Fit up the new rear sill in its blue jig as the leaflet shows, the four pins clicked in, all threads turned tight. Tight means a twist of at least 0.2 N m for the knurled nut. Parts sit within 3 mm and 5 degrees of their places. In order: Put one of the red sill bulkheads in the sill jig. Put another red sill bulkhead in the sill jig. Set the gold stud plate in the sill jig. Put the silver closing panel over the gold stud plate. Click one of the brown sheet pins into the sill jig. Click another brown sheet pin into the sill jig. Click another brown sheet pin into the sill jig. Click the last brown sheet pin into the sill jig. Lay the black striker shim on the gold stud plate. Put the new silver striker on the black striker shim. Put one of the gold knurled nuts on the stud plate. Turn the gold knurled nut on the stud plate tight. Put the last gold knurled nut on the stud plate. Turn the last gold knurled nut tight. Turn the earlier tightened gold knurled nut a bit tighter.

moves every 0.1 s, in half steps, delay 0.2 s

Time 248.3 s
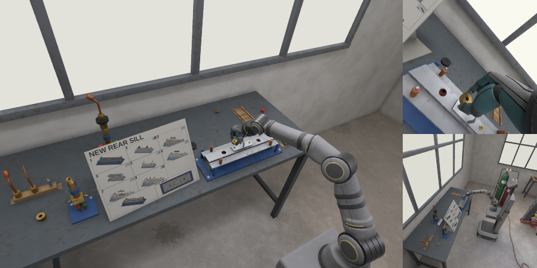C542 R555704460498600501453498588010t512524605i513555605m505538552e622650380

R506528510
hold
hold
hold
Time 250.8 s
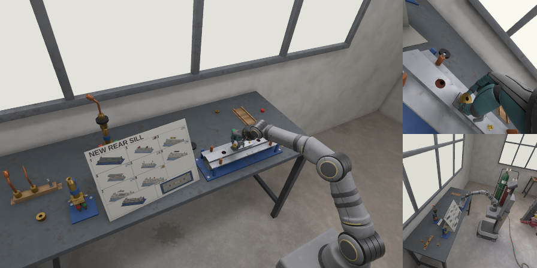C542 R557715465497600499455499589012t512522605i513556605m505538553e622654384

Rt487504500i513496500m500500502
Rt488507500i512493500
Rt494508500i506492500m500500501
Rt502510500i499491499m500500501
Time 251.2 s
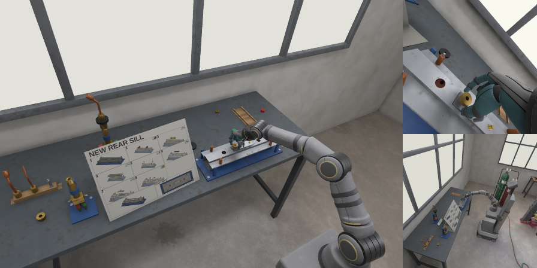C542 R557715465497600499455499589014t502521605i523557605m505538555e622654384

Rt507511499i494490497
Rt509507500i494492498
Rm500500501
Rt508505500i495494498
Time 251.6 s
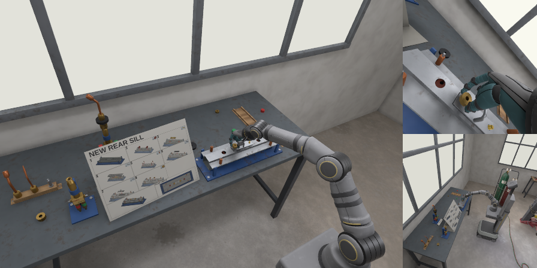C542 R557715465497600499455499589002t500529605i525550605m505538556e622654384

Rt509505499i495494497
Rt510506498i494494497
Rt511506498i494494497
Rt511507497i494493497
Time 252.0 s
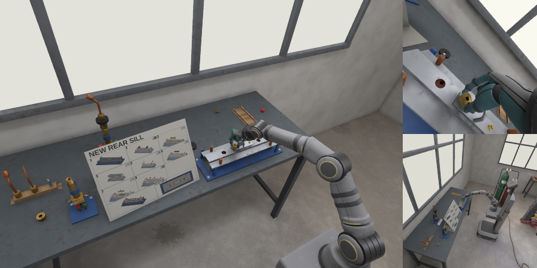C542 R557715465497600499455499589005t502527605i522552605m505538557e622654384

Rt511509497i495492497
hold
R501498498t505501500i497501500
Rt503499500i498503500
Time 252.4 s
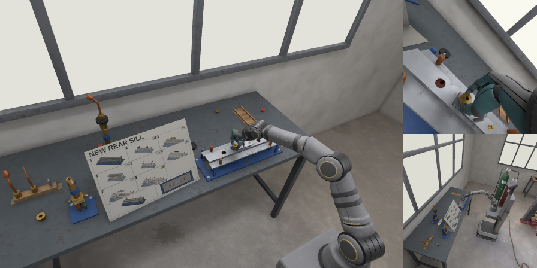C542 R557715465497600499455499589011t509523605i515555605m505538557e622654384

Rt502497500i498505500
Rt499497500i500503500
Rt493499500i506501500
Rt488502500i512497500
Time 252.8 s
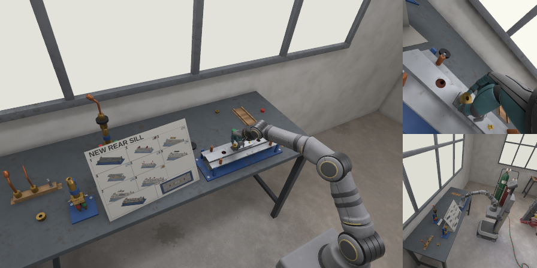C542 R557715465497600499455499589015t513521605i512559605m505538557e622654384

Rt486506500i514493500
Rt490508499i509492499
Rt498509500i502492499
Rt505511499i496491498
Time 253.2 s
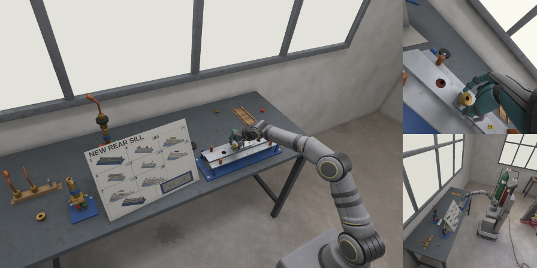C542 R557715465497600499455499589012t500522605i525555606m505538557e622654384

Rt508510499i494490498
Rt509506500i495493498
hold
Rt509505499i495494497
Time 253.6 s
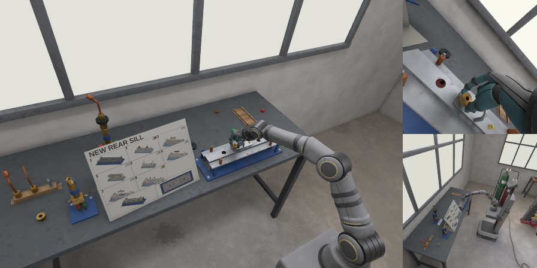C542 R557715465497600499455499589002t500529605i524550605m505538557e622654384

Rt510505498i495494497
Rt511506498i494494497
Rt511507498i494493497
Rt511508498i494493498
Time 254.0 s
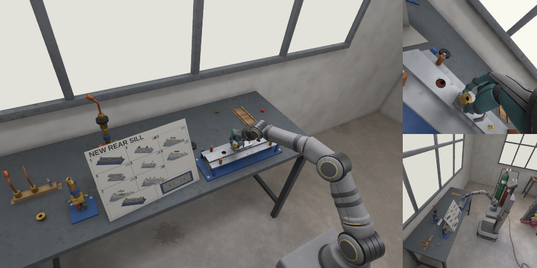C542 R557715465497600499455499589006t503526605i521552605m505538557e622654384

Rt510510497
hold
Rt504500500i498501500
Rt503496500i498504500
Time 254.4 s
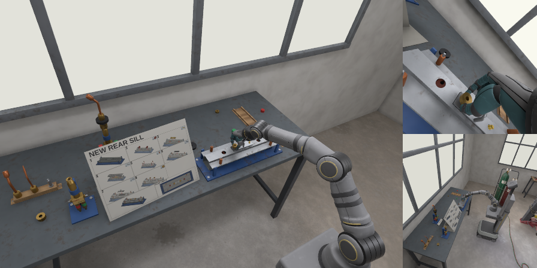C542 R557715465497600499455499589011t510523605i514555606m505538557e622654384

Rt501496500
Rt496498499i503502499
Rt489501499i509499499
Rt485505500i513495500
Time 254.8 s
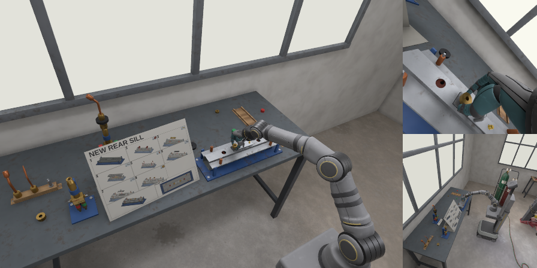C542 R557715465497600499455499589016t513520605i512559606m505538557e622654384

Rt487507500i512494500
Rt495509500i506492500
Rt503510499i498491498
Rt508511499i494489497
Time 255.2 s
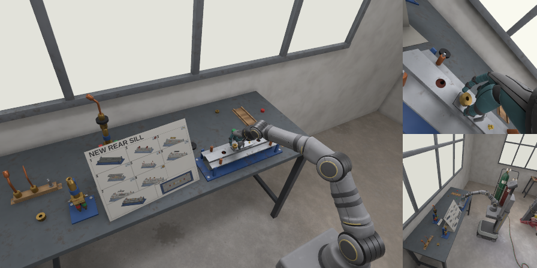C542 R557715465497600499455499589010t497523605i526554605m505538557e622654384

Rt509507500i494492498
Ri495493498
Rt509505500i495494498
Rt510505499i495494497
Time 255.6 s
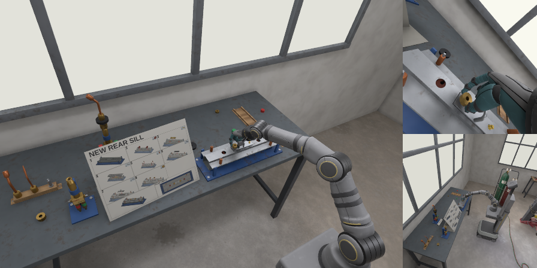C542 R557715465497600499455499589003t500528605i524550605m505538557e622654384

R502500501t511506498i495494497
Rt511507498i494493497
Rt511508497i494493497
Rt510509497i494492497
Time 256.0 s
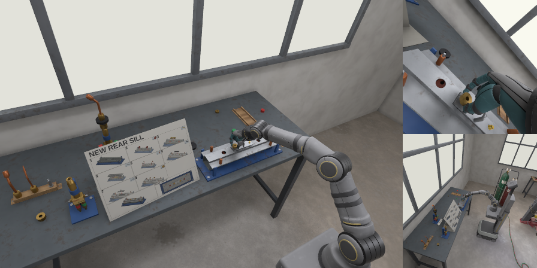C542 R557715465497600499455499589007t504525605i520553605m505538557e622654384

Rt509510497
Rt505501500i498500500
Rt503498500i499503500
Rt502496500i500504500
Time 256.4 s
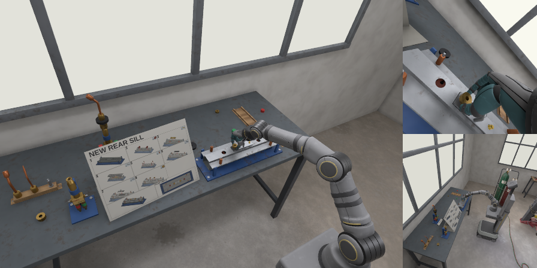C542 R557715465497600499455499589011t511522605i513555605m505538557e622654384

Rt499497500i502503500
Rt492500500i507501500
Rt486504500i512497500
Rt485507500i513493500
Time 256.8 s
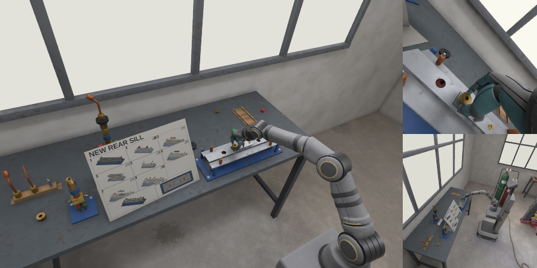C542 R557715465497600499455499589017t512519605i513559605m505538557e622654384

Rt491508499i508492499
Rt500510499i501491499
Rt507511499i495490498
Rt509510500i494490498
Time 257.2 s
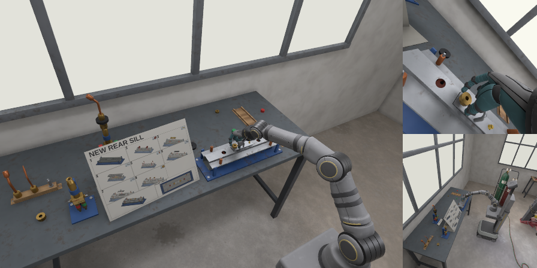C542 R557715465497600499455499589007t497525605i527552605m505538557e622654384

Rt509505500i495493498
Ri495493498
Rt509505499i494493497
Rt510505499i494493497
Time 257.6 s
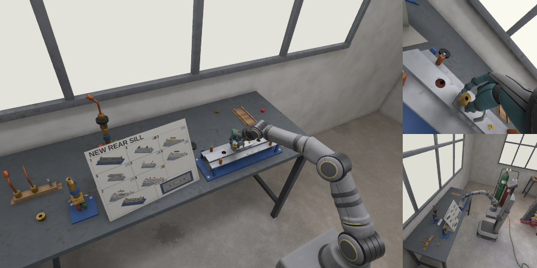C542 R557715465497600499455499589003t500529605i524551605m505538557e622654384

Rt511506498i494493497
Rt511506498i494492497
Rt511508498i495492497
Rt510509497i496491497
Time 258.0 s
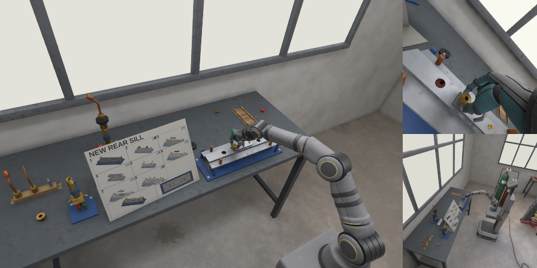C542 R557715465497600499455499589008t504526605i519554606m505538557e622654384

hold
Rt504498500i498502500
Rt503496500i499505500
Rt502496500i500505500
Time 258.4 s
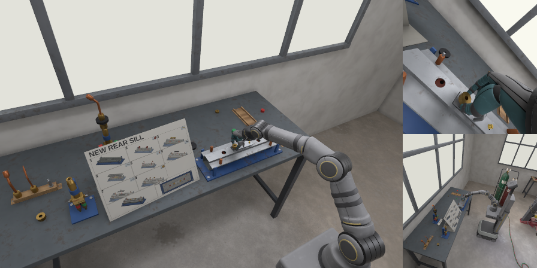C542 R558715465497600499455499589010t510523605i513555605m505538557e622654384

Rt496498500i505502500
Rt489502500i511498500
Rt485506500i514494500
Rt489508500i511493500
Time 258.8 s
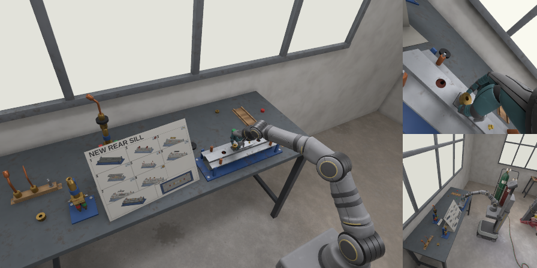C542 R557715465497600499455499589016t510519605i515559605m505538557e622654384

Rt497509499i504492499
Rt505510499i497490498
Rt508511499i494489497
Rt508506500i494492498
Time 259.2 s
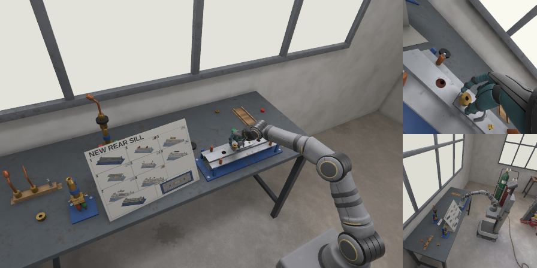C542 R557715465497600499455499589004t498528605i527551605m505538557e622654384

Rt508505500
Rt509505499i494494497
Rt509505499i494493497
Rt510506498i494493497
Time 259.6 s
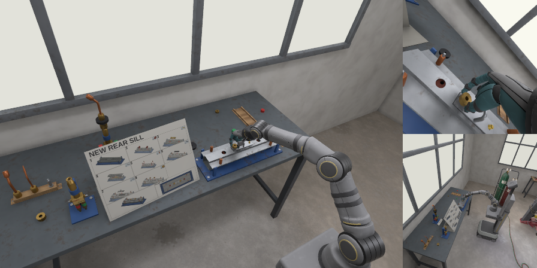C542 R557715465497600499455499589004t501528605i524551606m505538557e622654384

Rt510507498i494493497
Rt510508497i494492497
Rt510509497
Ri497491497
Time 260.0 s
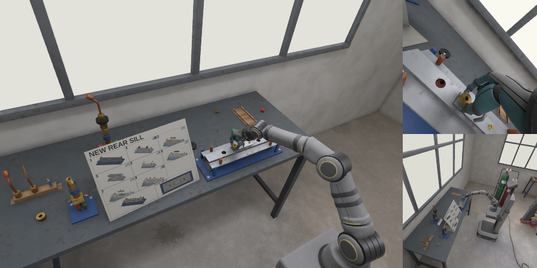C542 R557715465497600499455499589009t506524605i518554605m505538557e622654384

Rt504500500i498501500
Rt502497500i498504500
Rt501496500i499505500
Rt497497500i502503500
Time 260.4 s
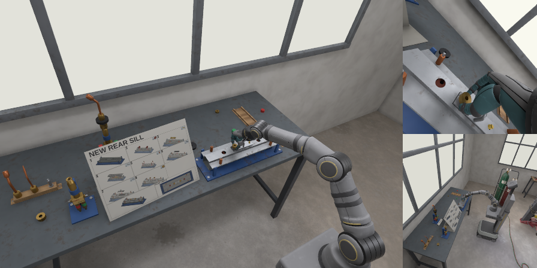C542 R557715465497600499455499589012t512522605i513556605m505538557e622654384

Rt491500500i509500500
Rt486505500i513496500
Rt486508500i513493500
Rt493509499i507492499
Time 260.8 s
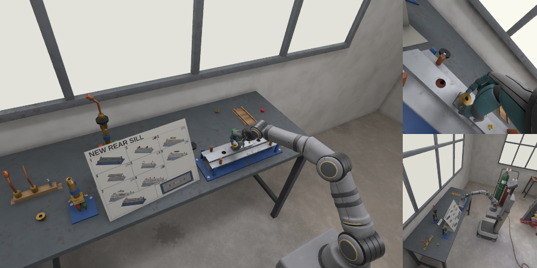C542 R557715465497600499455499589016t507519605i517559605m505538557e622654384

Rt502510499i500491498
Rt508511499i495490497
Rt509506500i494492498
hold
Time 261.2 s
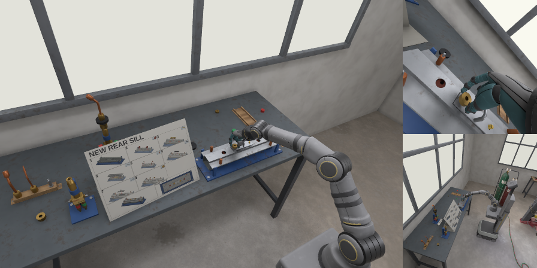C542 R557715465497600499455499589002t499529604i526550604m505538557e622654384

Rt508504500i495494498
Rt509505499i495494498
Rt510505498i494494497
Rt511506498i494494497
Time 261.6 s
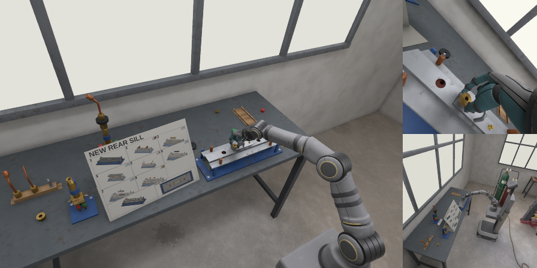C542 R557715465497600499455499589003t501528605i523551605m505538557e622654384

Rt511507498i494493497
Rt510508498i494492498
Rt509510498i496492498
Rt505500500i497501500
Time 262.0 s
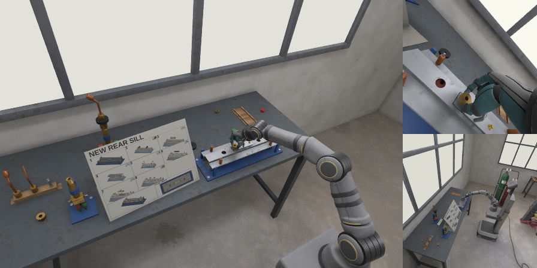C542 R557715465497600499455499589009t507524605i517554605m505538557e622654384

Rt504498500i499503500
Rt503496499i499505500
R500500500t500497499i500504499
Rt493499500i506502500
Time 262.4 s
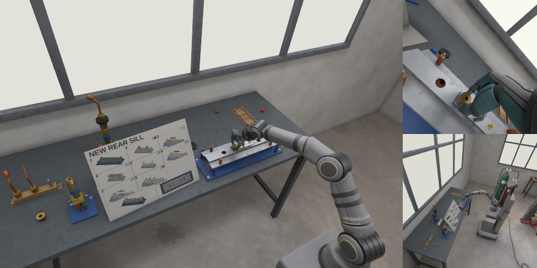C542 R557715465497600499455499589013t512521605i513557605m505538557e622654384

Rt487503500i512497500
Rt485507500i514493500
Rt490508500i509492500
Rt498509500i502492499
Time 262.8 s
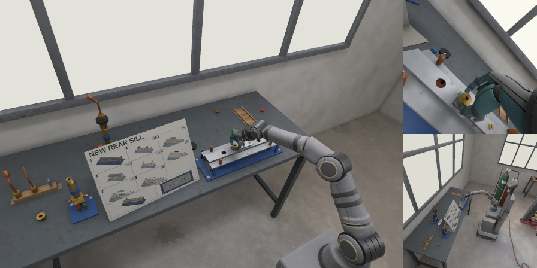C542 R557715465497600499455499589015t504520605i521558605m505538557e622654384

Rt506511499i496491498
Rt509511499i494490497
Rt509506500i495493498
hold
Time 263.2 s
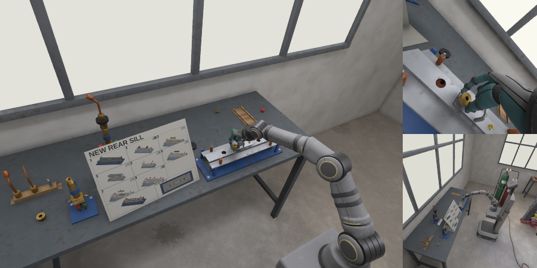C542 R557715465497600499455499589002t500529605i525550605m505538557e622654384

Rt509505499i495494498
Rt509505498i494494497
Rt510506498i493494497
Rt511507498i494493497
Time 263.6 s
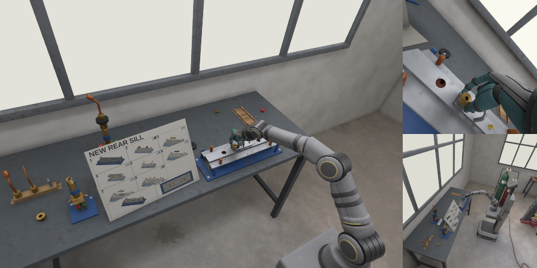C542 R557715465497600499455499589004t502527605i523551605m505538557e622654384

Rt511508498i494493498
Rt510509497
hold
Rt504500500i498501500
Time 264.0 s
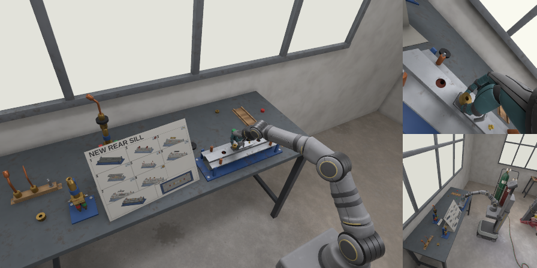C542 R557715465497600499455499589010t508523605i515554605m505538557e622654384

Rt503497500i499504500
Rt502497500i499505500
Rt496498499i503503499
Rt489501499i509499499
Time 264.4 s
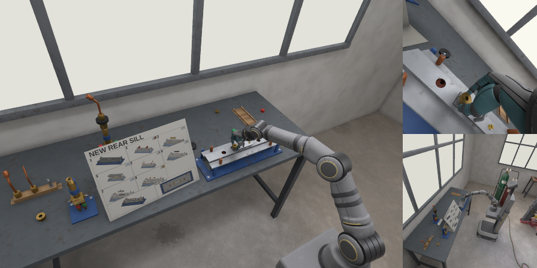C542 R557715465497600499455499589014t513521605i513557605m505538557e622654384

Rt485505500i513495500
Rt487507500i512493500
Rt495508500i506492500
Rt503510500i498491499
